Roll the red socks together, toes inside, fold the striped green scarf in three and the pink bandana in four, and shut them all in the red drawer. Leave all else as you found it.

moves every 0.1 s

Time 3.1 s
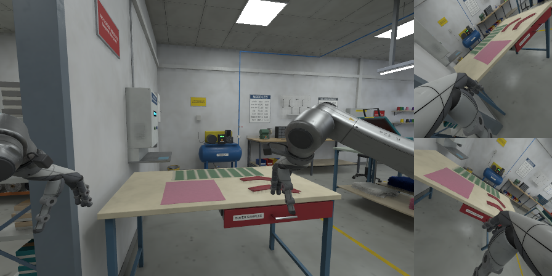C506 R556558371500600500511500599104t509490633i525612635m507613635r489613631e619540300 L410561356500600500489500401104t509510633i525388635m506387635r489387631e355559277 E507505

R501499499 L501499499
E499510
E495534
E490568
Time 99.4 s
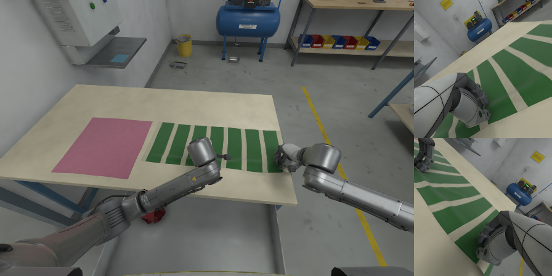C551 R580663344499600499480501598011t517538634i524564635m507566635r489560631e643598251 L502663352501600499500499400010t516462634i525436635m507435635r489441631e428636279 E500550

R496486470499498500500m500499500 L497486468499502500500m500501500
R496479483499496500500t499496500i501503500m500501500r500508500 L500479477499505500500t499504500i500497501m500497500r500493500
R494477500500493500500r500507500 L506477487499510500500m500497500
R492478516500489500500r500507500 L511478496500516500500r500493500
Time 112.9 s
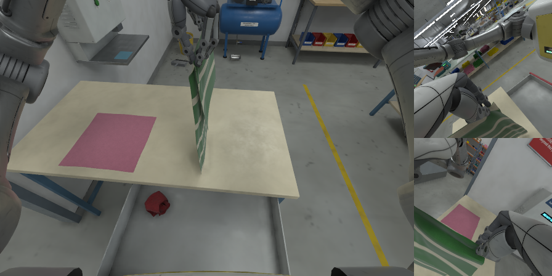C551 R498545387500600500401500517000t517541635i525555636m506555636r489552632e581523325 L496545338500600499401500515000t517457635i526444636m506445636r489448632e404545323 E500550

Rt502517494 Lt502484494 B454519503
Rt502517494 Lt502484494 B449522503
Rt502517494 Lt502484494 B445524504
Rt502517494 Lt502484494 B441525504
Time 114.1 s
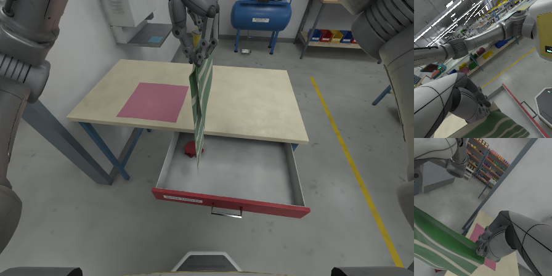C551 R499545388500600500401500517000t517541635i525555636m506555636r489552632e582524330 L496545339500600500401500515000t517457635i526444636m506445636r489448632e406546328 E500550

Rt502517494 Lt502484494 B471512502
Rt502517494 Lt502484494 B480509501
Rt502517494 Lt502484494 B489505500
Rt502517494 Lt502484494
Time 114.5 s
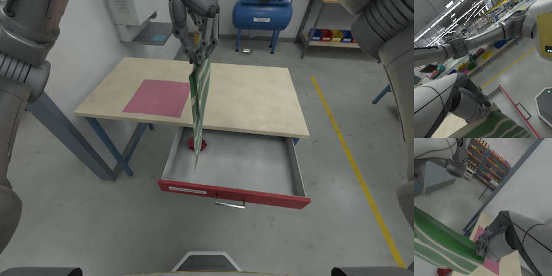C551 R499545389500600500401500517000t517541635i525555636m506555636r489552632e581524329 L496545339500600500401500515000t517457635i526444636m506445636r489448632e405546326 E500550

Rt502517494 Lt502484494
Rt502517494 Lt502484494
Rt502517494 Lt502484494
Rt502517494 Lt502484494
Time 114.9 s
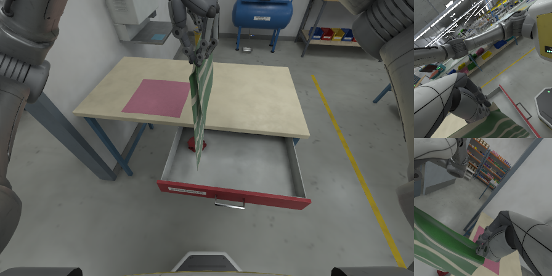C551 R499545388500600500401500517000t517541635i525555636m506555636r489552632e581524327 L496545338500600499401500515000t517457635i526444636m506445636r489448632e405546324 E500550

Rt502517494 Lt502484494
Rt502517494 Lt502484494
Rt502517494 Lt502484494
Rt502517494 Lt502484494
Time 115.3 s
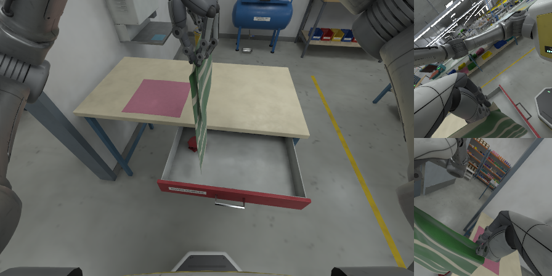C551 R499545388500600500401500517000t517541635i525555636m506555636r489552632e581524327 L496545339500600499401500515000t517457635i526444636m506445636r489448632e405546325 E500550

Rt502517494 Lt502484494
Rt502517494 Lt502484494
Rt502517494 Lt502484494
Rt502517494 Lt502484494
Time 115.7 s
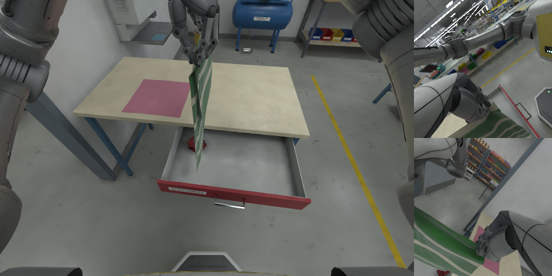C551 R499545388500600500401500517000t517541635i525555636m506555636r489552632e581524327 L496545339500600499401500515000t517457635i526444636m506445636r489448632e405546325 E500550

Rt502517494 Lt502484494
Rt502517494 Lt502484494
Rt502517494 Lt502484494
Rt502517494 Lt502484494
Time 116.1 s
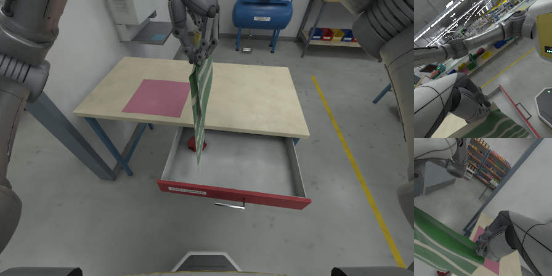C551 R499545388500600500401500517000t517541635i525555636m506555636r489552632e581524327 L496545339500600499401500515000t517457635i526444636m506445636r489448632e405546325 E500550

Rt502517494 Lt502484494
Rt502517494 Lt502484494
Rt502517494 Lt502484494
Rt502517494 Lt502484494
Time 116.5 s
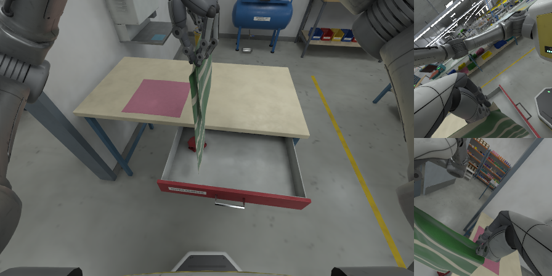C551 R499545388500600500401500517000t517541635i525555636m506555636r489552632e581524327 L496545339500600499401500515000t517457635i526444636m506445636r489448632e405546325 E500550

Rt502517494 Lt502484494
Rt502517494 Lt502484494
Rt502517494 Lt502484494
Rt502517494 Lt502484494
Rt502517494 Lt502484494
Rt502517494 Lt502484494
Rt502517494 Lt502484494
R501501498t502517494 L500501499t502484494
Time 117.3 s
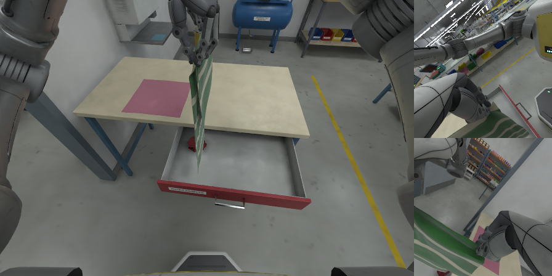C551 R499545388500600500401500517000t517541635i525555636m506555636r489552632e581524327 L496545339500600499401500515000t517457635i526444636m506445636r489448632e405546325 E500550

R501507499t502517494 L500507499t502484494
R502515499500501500500t502517494 L501515499500501500500t502484494
R503526500t502517494 L501526499t502484494
R505536501500501500500t502517494 L502535500501501500500t502484494
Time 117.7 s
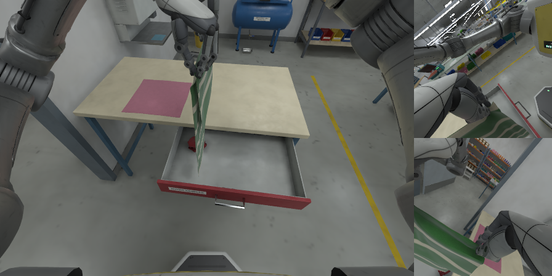C551 R500554388500600500402500518000t517541635i525555636m506555636r489552632e583528328 L496554339500600500401500516000t517457635i526444636m506445636r489448632e404551325 E500550

R508542501500502500500t502517494 L505541500501502500500t502484494
R513544499500502500500t502517494e516525499 L510543498t502484494
R520542497t502517494e522523495 L517541497500501500500t502484494
R528537496500501501500t502517494 L525537495t502484494
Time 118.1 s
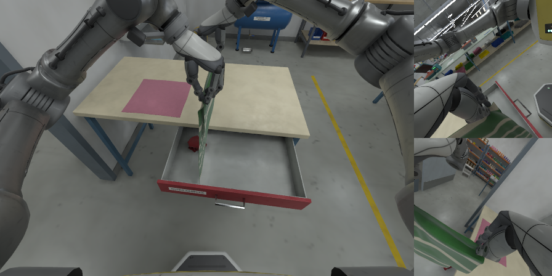C551 R505571388500600500402500520000t517541635i525555636m506555636r489552632e592538326 L500570339500600500402500518000t517457635i526444636m506445636r489448632e404563323 E500550

R536532494t502517494 L535532494t502484494
R542528493t502517494 L541528493t502484494
R545524493t502517494 L544524492t502484494
R545522493t502517494e529512485 L546522492t502484494
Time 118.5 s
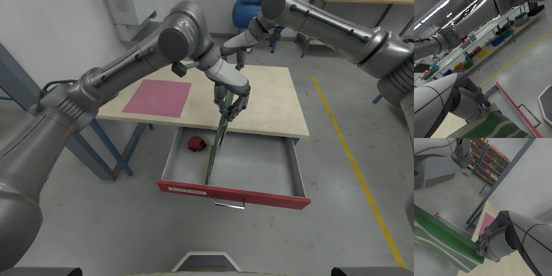C551 R524586386499600500402499521000t517541635i525555636m506555636r489552632e606547320 L519585336500600500402500518000t517457635i526444636m506445636r489448632e416571326 E500550

R545521492t502517494e529510482 L546520492t502484494
R545520492t502517494e527510482 L546519492t502484494e522507504
R546519492t502517494e525509482 L547519492t502484494e541509503
R546518493500500499500t502517494 L547519493t502484494e546515500
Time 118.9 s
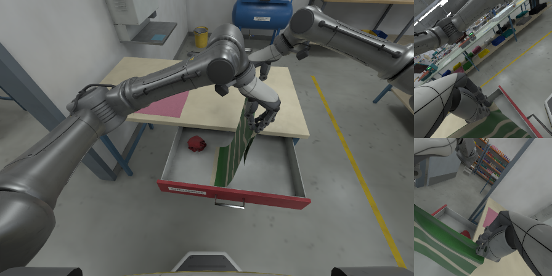C551 R545595383499600500402499521000t517541635i525555636m506555636r489552632e620551311 L540594333499600499402500519000t517457635i526444636m506445636r489448632e433574329 E500550

R546519493t502517494 L547519492t502484494
R545519493t502517494 L546518492t502484494
R545518492t502517494 L546518492t502484494
R546517492t502517494 L547517492t502484494
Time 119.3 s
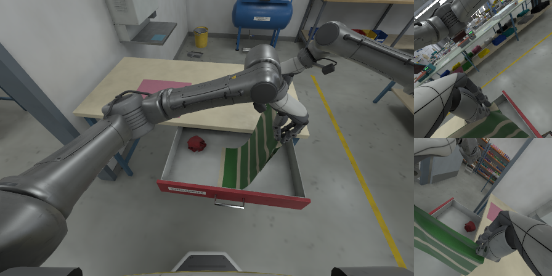C551 R566604380500600500402500521000t517541635i525555636m506555636r489552632e630554301 L560603330499600499402499519000t517457635i526444636m506445636r489448632e451578328 E500550

R546517492t502517494 L547516492t502484494
R545517492t502517494e512505485 L546516493t502484494
R543519493t502517494e510504487 L544518493t502484494e540496491
R538521494t502517494e507507490 L539522493t502484494e533488494
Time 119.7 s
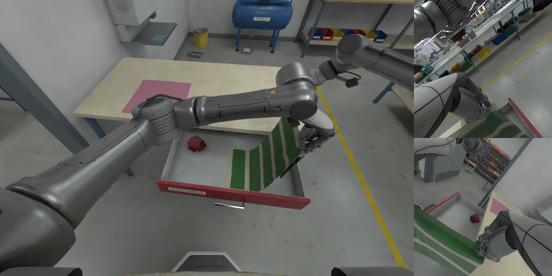C551 R583611378499600500402499521000t517541635i525555636m506555636r489552632e636556293 L578611328499600500402499519000t517457635i526444636m506445636r489448632e469578324 E500550

R530527494t502517494e504512493 L531527494500500499500t502484494e526485496
R521529496t502517494e501514497 L522529496t502484494e519486497
R513529498t502517494e498515500 L513528498t502484494e513488498
R506523498t502517494e497512502 L506522499t502484494e508490499
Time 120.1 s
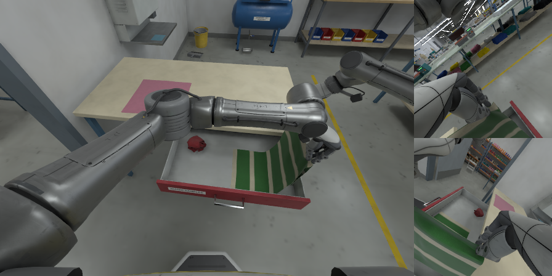C551 R594626376499600500402499521000t517541635i525555636m506555636r489552632e638561290 L589625326499600499402499519000t517457635i526444636m506445636r489448632e477572323 E500550

R501511498t502517494 L501510500t502484494e504494500
Rt502517494 Lt502484494
Rt502517494 L498498499t502484494
Rt502517494 Lt502484494
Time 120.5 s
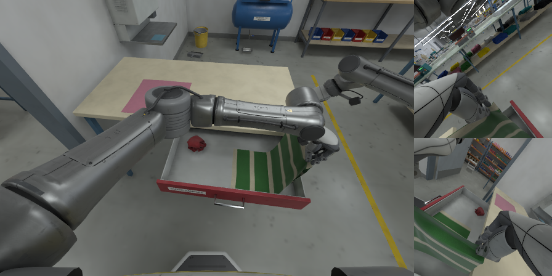C551 R595627376500600500402500521000t517541635i525555636m506555636r489552632e638562290 L590626326500600500402500519000t517457635i526444636m506445636r489448632e478570323 E500550

Rt502517494 Lt502484494
Rt502517494 Lt502484494
R498499500t502517494 L498499499t502484494
R498498500t502517494 L498499500t502484494
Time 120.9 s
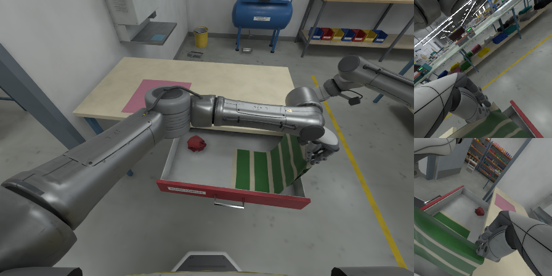C551 R594627376500600500402500521000t517541635i525555636m506555636r489552632e638562290 L589626327500600500402500519000t517457635i526444636m506445636r489448632e478570323 E500550

Rt502517494 Lt502484494
Rt502517494 Lt502484494
Rt502517494 Lt502484494
Rt502517494 Lt502484494
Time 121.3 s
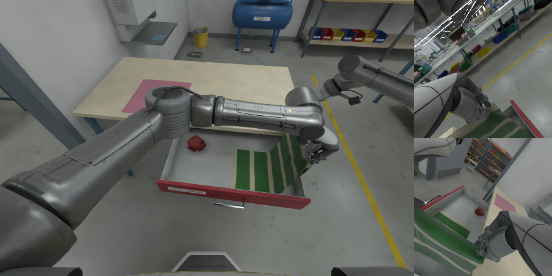C551 R594627376500600500402500521000t517541635i525555636m506555636r489552632e638562290 L590626327500600500402500519000t517457635i526444636m506445636r489448632e478570323 E500550

Rt502517494 Lt502484494
Rt502517494 Lt502484494
Rt502517494 Lt502484494
R498501499t502517494 L497501498t502484494
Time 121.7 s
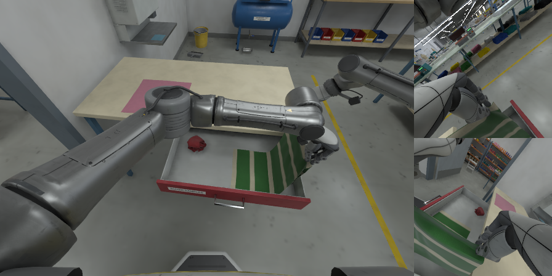C551 R594627376500600500402500521000t517541635i525555636m506555636r489552632e638562290 L589626327500600500402500519000t517457635i526444636m506445636r489448632e478570323 E500550

R495505498t502517494 L494505497t502484494e498499501
R489510498t502517494 L489510498500501500500t502484494e493497503
R481516499500501500500t502517494 L480516499t502484494e485501505
R473523500t502517494 L472523500t502484494e477510505
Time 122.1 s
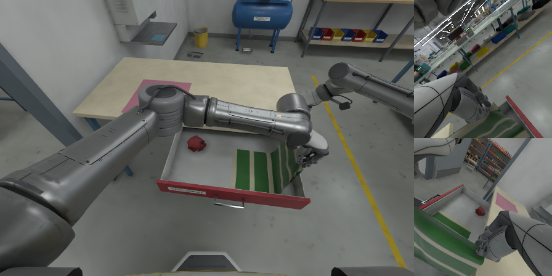C551 R590632376500600500402500522000t517541635i525555636m506555636r489552632e636565291 L585632327500600500402500519000t517457635i526444636m506445636r489448632e473570325 E500550

R466528502t502517494 L465528502500501499500t502484494e470517505
R461531503500500499500t502517494 L461531503t502484494e466522503
R461532503500500498500t502517494 L460533504499500498500t502484494e465523501
R462533503501500497500t502517494 L461535503499500498500t502484494
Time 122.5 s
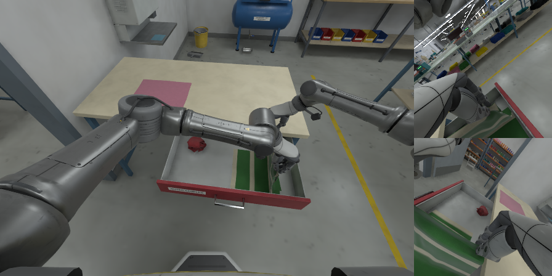C551 R573648378502600499402502522000t517541635i525555636m506555636r489552632e630573297 L567647329503600499402503520000t517457635i526444636m506445636r489448632e458579327 E500550

R463534503501501497500t502517494 L463535503499500498500t502484494
R464536504500501497500t502517494 L465536504499500497500t502484494
R466537504500500496500t502517494 L465538504499500496500t502484494e469530489
R467538503500500495500t502517494 L466539503499500496500t502484494
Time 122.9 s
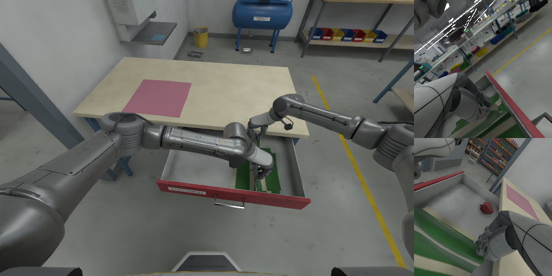C551 R558665380507600498403508522000t517541635i525555636m506555636r489552632e619583304 L552664331508600498402508520000t517457635i526444636m506445636r489448632e443590324 E500550

R468536503500500495500t502517494 L468538503500500496500t502484494
R470534503500500495500t502517494e465518516 L471536503500500495500t502484494
R474532502500500495500t502517494e465516514 L474533502499500495500t502484494
R477529502500500495500t502517494e466515512 L476530502499500496500t502484494
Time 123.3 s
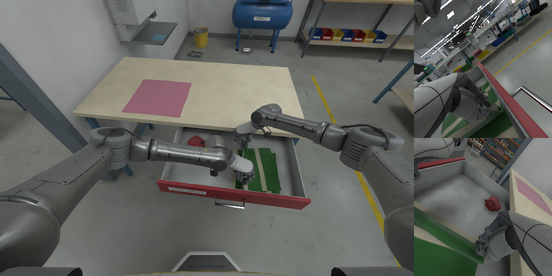C551 R548679382514599496404514522000t517541635i525555636m506555636r489552632e605591310 L542678332514599497403514520000t517457635i526444636m506445636r489448632e433599318 E500550

R480525501500501495500t502517494 L479526502499500496500t502484494
R483521501500501496500t502517494 L482522501499500496500t502484494
R486517501500500497500t502517494 L486518501500501497500t502484494
R490512500500500497500t502517494 L490513500500501498500t502484494
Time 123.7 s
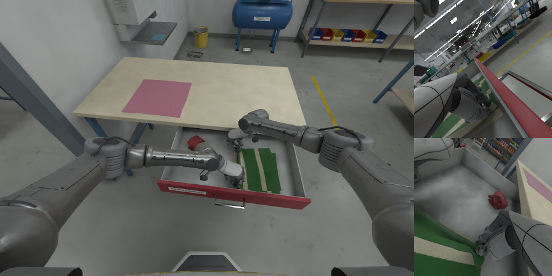C551 R540690383520598495405521523000t517541635i525555636m506555636r489552632e594596313 L534690333520598496404521521000t517457635i526444636m506445636r489448632e428605314 E500550

R495505499t502517494 Lt502484494
Rt502517494 L499500499t502484494
Rt502517494 L500499499500500500500t502484494
Rt502517494 Lt502484494
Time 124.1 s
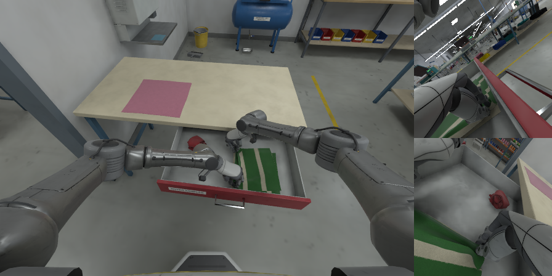C551 R539691383521598495405522523000t517541635i525555636m506555636r489552632e591597314 L533691333521598495405522521000t517457635i526444636m506445636r489448632e428606313 E500550

Rt502517494 Lt502484494
Rt502515495i498490497m500495498r500501500 Lt501486495i497509497m500504498r500499500
Rt500505497i500500499m500504499r500509501 Lt500496497i499500499m501495499r500491501
Rt498491499i500514501m500516500r500517501 Lt498511499i500487500m501484500r500478502
Rt498485499i500517499m500515499r500521501 Lt497517500i500481500m500485500r500478500
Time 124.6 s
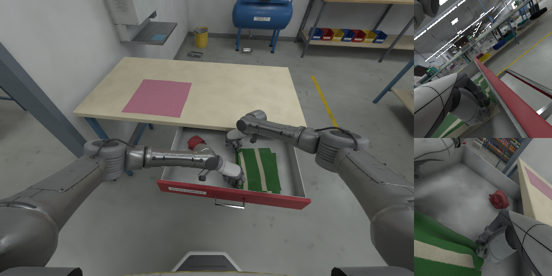C551 R539690383521598495405522523002t517540634i525557636m507560635r489560632e592597314 L533691333521598495405521521001t517458633i525441636m507440635r489439633e428606313 E500550

Rt497484500i500521499m500517500r500513499 Lt497518501i499481500m500484501r500485499
Ri500513499m500509500r500509499 Lt498510500i499490499
Rt499497500i500506500r500505499 Li500497499
hold
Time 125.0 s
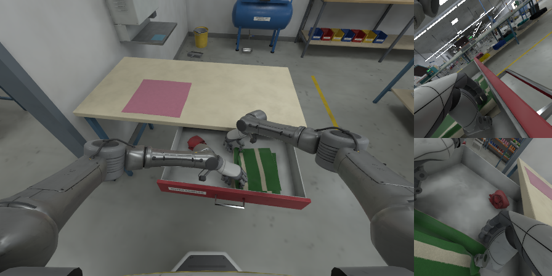C551 R539691383521598495405522523035t514525634i525576635m507576635r489575631e592597314 L533691333521598495405521521035t514475634i525423635m507424636r489424632e428606313 E500550

hold
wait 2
R499499499
L499499499
R498498499 L498498499
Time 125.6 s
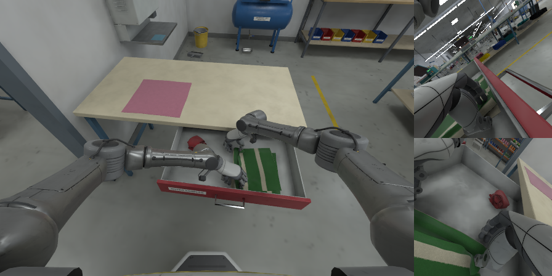C551 R539691383521598495405522523035t514525634i525576635m507576635r489577631e591597314 L533691333521598495405521521035t514475634i525424635m507424636r489424632e428606313 E500550

R495498499 L495498499
R491498500 L491499500
R487497501 L487498501
R483493501500500501500 L484493501501500501500
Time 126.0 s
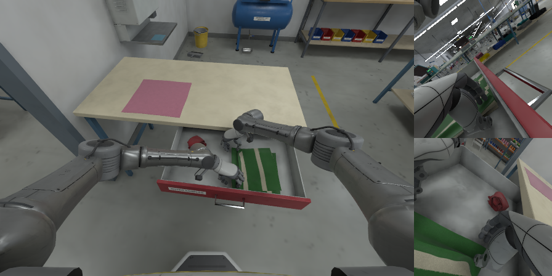C551 R535690384521598495405522523035t514525634i525576635m507576635r489577631e589597314 L529690334521598495404521521035t514475634i525424635m507424636r489424632e425606313 E500550

R485486500501500503500 L484486500501499503500
R492476499502499506500 L486476501501499505500e488477512
R501467498502499508500 L490467500501500507500
R511460497502500509500 L492459499502500509500
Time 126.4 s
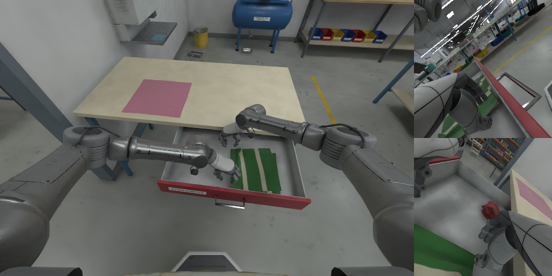C551 R533679384512599498403512523035t514525634i525576635m507576635r489577631e594595314 L523679335512599498403512520035t514475634i525424635m507424636r489424632e418597317 E500550

R519457496501500508500e534482493 L489456500502499509500
R523458495501501507500e534480492 L484457502501498507500
R521462496501503506500 L477463505500496505500
R515469496500505505500 L470470510500493504500
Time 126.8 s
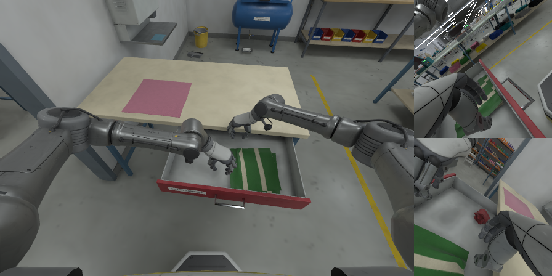C551 R540663383503600500403503525035t514525634i525576635m507576635r489577631e610586309 L516662337503600500401503517035t514475634i525424635m507424636r489424632e410583321 E500550

R508477497500508503500 L464477514500490503500
R500484498500511501500 L458483517500486502500
R495488498500513500500 L455488520499483501500
R493489498500514500500 L453491521499482500500
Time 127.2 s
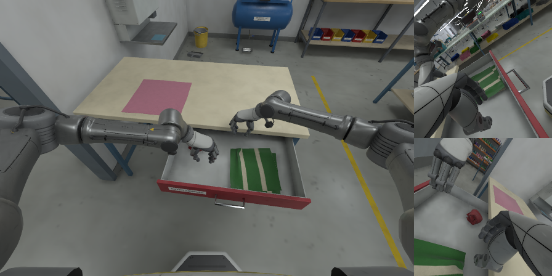C551 R541655382500600500409500542035t514525634i525576635m507576635r489577631e617583306 L496654346500600500400500493035t514475634i525424635m507424636r489424632e395577316 E500550

R492489498500514500500 L453490521500482500500
R492489498500514500500 L453491521501482500500
R492490498500514500500 L454491521500482500500e473490481
R493490498500514501500 L454491521500482500500
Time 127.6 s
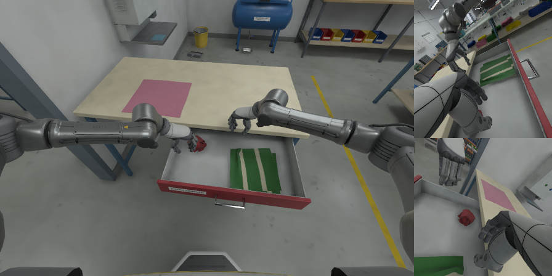C551 R538651382500600500420500561035t514525634i525576635m507576635r489577631e618585305 L475650356500600500406500465035t514475634i525424635m507424636r489424632e380574306 E500550

R493490498501514500500 L453490522500482501500
R493490498501514500500 L453491521500482501500
R493490498500513500500 L454490521501482500500
R493490498500513500500 L454490521501482500500
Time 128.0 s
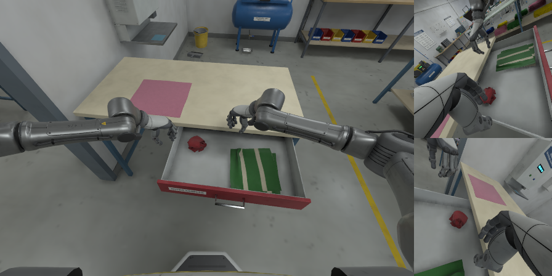C551 R535647382500600500433500574035t514525634i525576635m507576635r489577631e617589303 L457647364500600500417500444035t514475634i525424635m507424636r489424632e370571297 E500550

R492490499500514500500 L454490522500482500500
R493490499500514500500 L454491521500482500500
R493491498500514500500 L455490521500482501500
R493490498500514500500 L454490521500482501500e493491493
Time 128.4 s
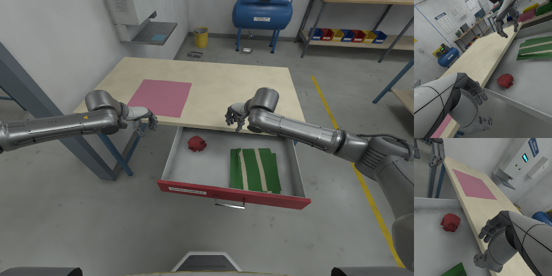C551 R532642381500600500453500588035t514525634i525576635m507576635r489577631e614593303 L434642376501600499439500421035t514475634i525424635m507424636r489424632e365568291 E500550

R494490498500513500500 L455490521501483501500
R494490498500513500500e489503507 L456490520501483501500
R494491499500512499500e489502507 L460491518500484501500
R495492499501510499500e489502506 L467492516500487500500
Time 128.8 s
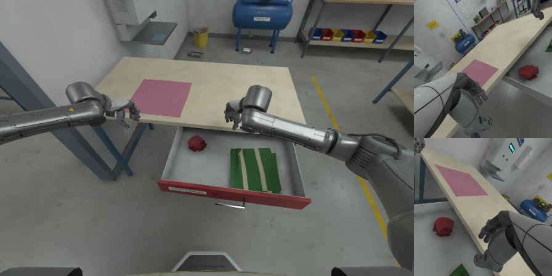C551 R529638381500600500469500595035t514525634i525576635m507576635r489577631e610594306 L417639384500600499458500409035t514475634i525424635m507424636r489424632e362564288 E500550

R497494499501507500500 L477494511501491500500
R499497498500503500500 L489496504501495501500
hold
hold
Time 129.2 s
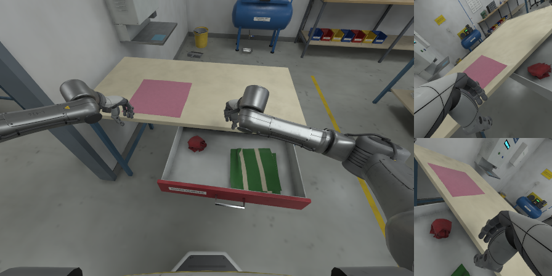C551 R528637381500600500475500597035t514525634i525576635m507576635r489577631e609595306 L410637387500600500466500406035t514475634i525424635m507424636r489424632e362564287 E500550

L502499499
hold
hold
R501500499 L503499499
R502500499
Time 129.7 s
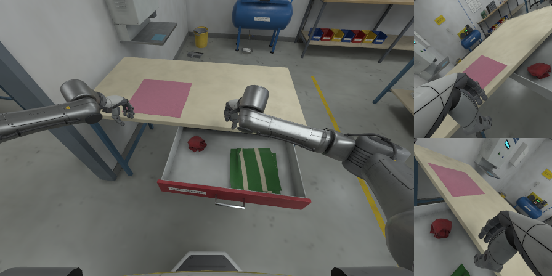C551 R528637381500600500475500597035t514525634i525576635m507576635r489577631e609595306 L411638387500600500466500406035t514475634i525424635m507424636r489424632e362564287 E500550

hold
hold
hold
B502503499
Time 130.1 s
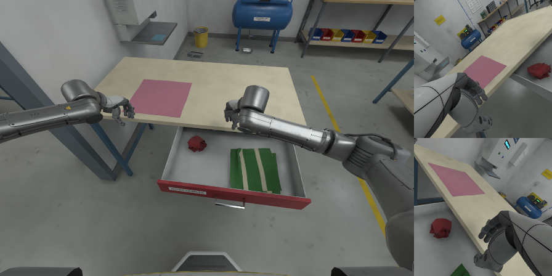C551 R528638381500600500475500597035t514525634i525576635m507576635r489577631e609595306 L411638387500600500466500406035t514475634i525424635m507424636r489424632e362564287 E500550

B508509498
B516517496
B523526495
B529533493
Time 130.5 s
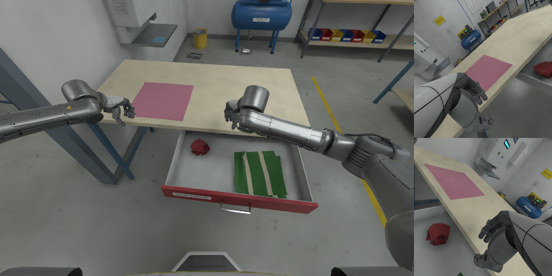C551 R528638382500600500475500597035t514525634i525576635m507576635r489577631e607595307 L411637388499600500466500406035t514475634i525424635m507424636r489424632e361564289 E500550

L498501500 B534539492
B538543491
B541547490
B543548490
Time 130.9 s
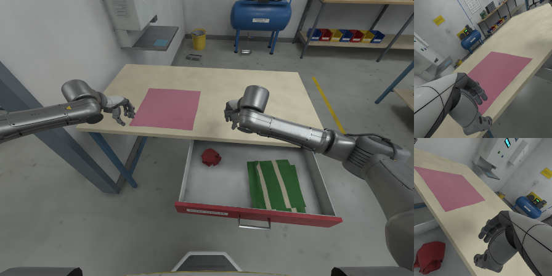C551 R528638382500600500475500597035t514525634i525576635m507576635r489577631e608595306 L411638387500600500466500406035t514475634i525424635m507424636r489424632e362564288 E500550

B543549490
B543548490
B541545490
B537542491
